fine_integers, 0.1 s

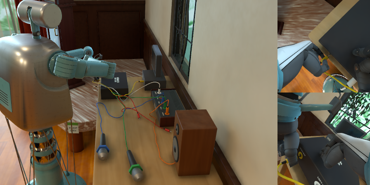R 573 85 93, 30 9 -95, 94 -22 27, 0, tips 21 44 81, 17 48 125, 6 44 74. L 540 163 35, -34 -53 -77, -62 -49 61, 0, tips 18 -36 106, 19 -56 108, 6 -46 63. Base. Camera -546 -1258 862, 65 61 -46, 68 -73 1
57345,8496,9308,23237,18784,4426,0,2090,4440,8063,1714,4843,12473,599,4366,7428,54016,16269,3543,22506,-9951,-1321,0,1842,-3579,10581,1883,-5579,10759,627,-4550,6279,0,0,0

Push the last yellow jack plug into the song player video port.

57105,8637,7706,23327,18887,4222,0,2085,4438,8058,1742,4738,12461,607,4405,7446,54412,16183,3422,22494,-9955,-1334,0,1940,-5362,9495,2266,-3768,9450,628,-4550,6292,2,-7,3
